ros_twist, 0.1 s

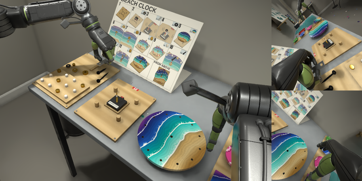R 578 -242 155, -1 0 -100, 91 41 -1, 96, tips 15 -12 123, 21 106 124, 4 106 125, -13 107 122, -28 104 102. L 537 249 88, 1 -4 -100, -27 96 -4, 7, tips 18 -31 106, 18 -62 108, 7 -44 65, -10 -42 58, -22 -41 53. Base. Camera 204 -349 571, 48 56 -68, 79 -61 6

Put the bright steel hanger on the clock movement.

right_twist: {linear: {x: 0.000, y: 0.000, z: 0.000}, angular: {x: 0.00, y: 0.00, z: 0.00}}
right_gripper: {position: 0.096}
right_thumb: {thumb_x: 0.000, thumb_y: 0.000, thumb_z: 0.000}
right_index: {index_x: 0.000, index_y: 0.000, index_z: 0.000}
right_middle: {middle_x: 0.000, middle_y: 0.000, middle_z: 0.000}
right_ring: {ring_x: 0.000, ring_y: 0.000, ring_z: 0.000}
right_little: {little_x: 0.000, little_y: 0.000, little_z: 0.000}
left_twist: {linear: {x: -0.034, y: -0.225, z: 0.005}, angular: {x: 0.08, y: 0.03, z: 0.00}}
left_gripper: {position: 0.003}
left_thumb: {thumb_x: 0.000, thumb_y: 0.000, thumb_z: 0.000}
left_index: {index_x: 0.000, index_y: 0.000, index_z: 0.000}
left_middle: {middle_x: 0.000, middle_y: 0.000, middle_z: 0.000}
left_ring: {ring_x: 0.000, ring_y: 0.000, ring_z: 0.000}
left_little: {little_x: 0.000, little_y: 0.000, little_z: 0.000}
cmd_vel: {linear: {x: 0.000, y: 0.000}, angular: {z: 0.00}}
